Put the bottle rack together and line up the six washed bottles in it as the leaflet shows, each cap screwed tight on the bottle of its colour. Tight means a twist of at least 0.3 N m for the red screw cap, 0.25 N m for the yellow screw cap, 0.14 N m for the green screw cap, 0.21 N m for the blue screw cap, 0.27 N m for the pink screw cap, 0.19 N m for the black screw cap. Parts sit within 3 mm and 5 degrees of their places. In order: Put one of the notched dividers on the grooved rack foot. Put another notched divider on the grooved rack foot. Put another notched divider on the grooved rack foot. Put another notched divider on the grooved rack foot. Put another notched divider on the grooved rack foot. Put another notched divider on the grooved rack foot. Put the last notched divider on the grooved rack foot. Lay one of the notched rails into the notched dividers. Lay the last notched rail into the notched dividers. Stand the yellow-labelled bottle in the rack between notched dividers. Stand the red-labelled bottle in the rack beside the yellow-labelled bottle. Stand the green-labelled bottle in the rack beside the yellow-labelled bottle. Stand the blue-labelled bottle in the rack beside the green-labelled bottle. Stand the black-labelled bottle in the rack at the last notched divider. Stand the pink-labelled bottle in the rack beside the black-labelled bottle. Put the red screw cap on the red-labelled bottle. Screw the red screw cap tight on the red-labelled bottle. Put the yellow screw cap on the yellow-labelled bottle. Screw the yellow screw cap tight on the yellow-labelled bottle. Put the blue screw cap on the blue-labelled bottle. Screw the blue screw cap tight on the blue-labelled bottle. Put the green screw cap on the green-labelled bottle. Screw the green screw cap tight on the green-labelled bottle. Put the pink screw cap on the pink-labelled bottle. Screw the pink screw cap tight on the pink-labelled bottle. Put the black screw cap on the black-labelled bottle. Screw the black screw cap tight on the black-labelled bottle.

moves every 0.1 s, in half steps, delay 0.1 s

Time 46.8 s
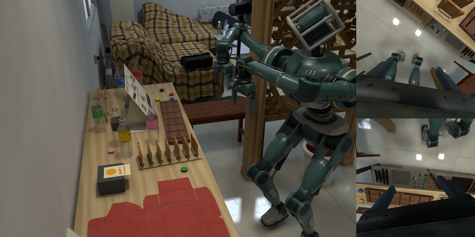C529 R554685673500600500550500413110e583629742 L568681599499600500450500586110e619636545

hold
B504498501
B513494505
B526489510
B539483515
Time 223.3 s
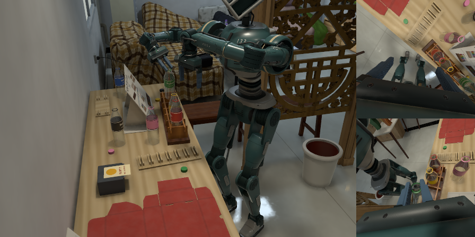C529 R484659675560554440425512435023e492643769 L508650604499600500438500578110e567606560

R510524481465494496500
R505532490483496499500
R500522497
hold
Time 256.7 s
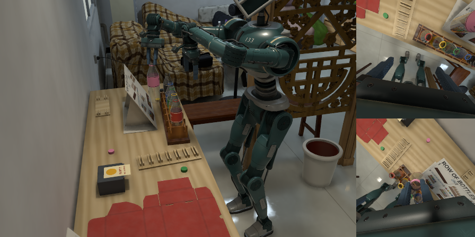C529 R459642662489595472406499534024e499620737 L510650632499600500466500594110e551607570

R455484603
R463494607500498500500
R484498610
R517500605
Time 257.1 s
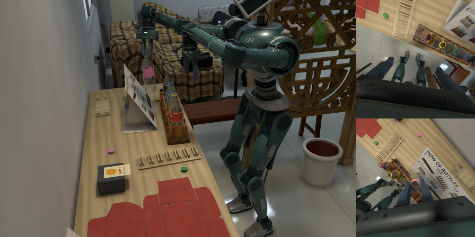C529 R453640684490595472406500533024e503620751 L510650632499600500466500594110e551607570

R549502595
R575508580
R589516565
R587538554
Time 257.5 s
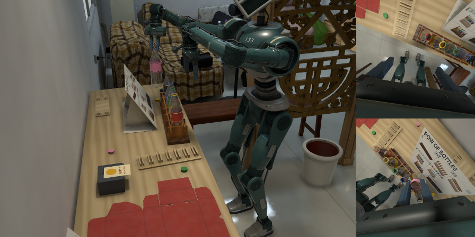C529 R469642703489595472406499533024e513624770 L510650632499600500466500594110e551607570

R574564545
R550588530
R531596518
R514580507
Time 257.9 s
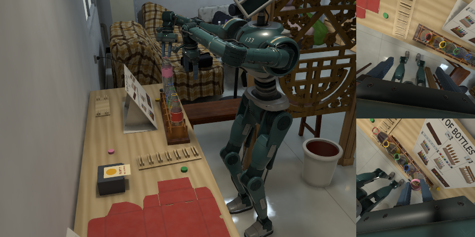C529 R479658709490595472406500533024e526628782 L510650632499600500466500594110e551607570

R504554502
R500528500
hold
R500500500
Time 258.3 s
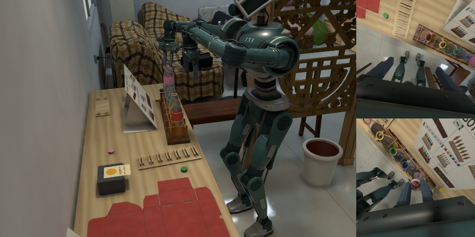C529 R479665709490595472406500533024e527630784 L510650632499600500466500594110e551607570

hold
R500500500
R501510502
R501522502
R500530500
R500534500500502500500
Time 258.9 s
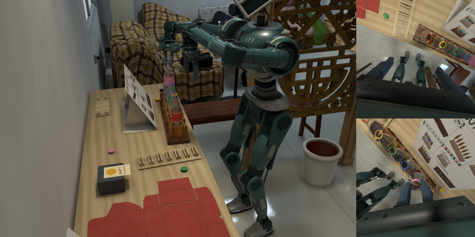C529 R479668709490595472406500533024e528631784 L510650632499600500466500594110e551607571

R500546500
R500556500
R500560500
R498556501
